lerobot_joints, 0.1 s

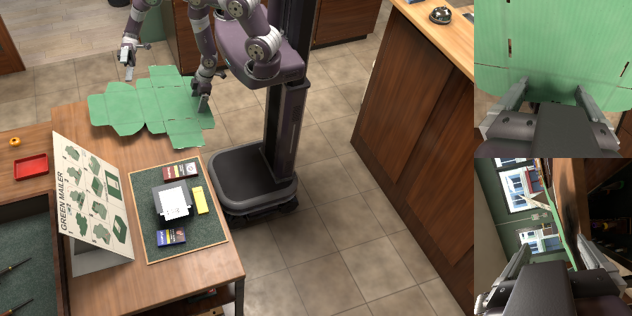R joints 30 92 1 62 -103 -93 114, 524 -204 69, 28 96 -5, -2 -5 -100, 94. L joints -48 31 51 110 29 -25 19, 273 18 2, 27 0 -96, -3 -100 0, 94. Torso joints 800. Base. Camera 559 1323 1270, -21 -59 -78, -94 33 0
{"right_j1.pos": 29.6, "right_j2.pos": 92.0, "right_j3.pos": 1.4, "right_j4.pos": 61.6, "right_j5.pos": -103.5, "right_j6.pos": -92.7, "right_j7.pos": 114.3, "right_grip.pos": 100, "left_j1.pos": -48.2, "left_j2.pos": 30.8, "left_j3.pos": 50.5, "left_j4.pos": 109.7, "left_j5.pos": 28.8, "left_j6.pos": -24.8, "left_j7.pos": 19.0, "left_grip.pos": 100, "t1.pos": 800.1, "forward.pos": 0.0, "left.pos": 0.0, "turn_left.pos": 0.0}

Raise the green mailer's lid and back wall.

{"right_j1.pos": 26.3, "right_j2.pos": 91.1, "right_j3.pos": 2.2, "right_j4.pos": 63.0, "right_j5.pos": -100.5, "right_j6.pos": -91.2, "right_j7.pos": 113.3, "right_grip.pos": 100, "left_j1.pos": -48.0, "left_j2.pos": 31.5, "left_j3.pos": 50.7, "left_j4.pos": 108.9, "left_j5.pos": 28.4, "left_j6.pos": -24.9, "left_j7.pos": 19.1, "left_grip.pos": 100, "t1.pos": 800.0, "forward.pos": 0.1, "left.pos": -0.1, "turn_left.pos": 0.0}
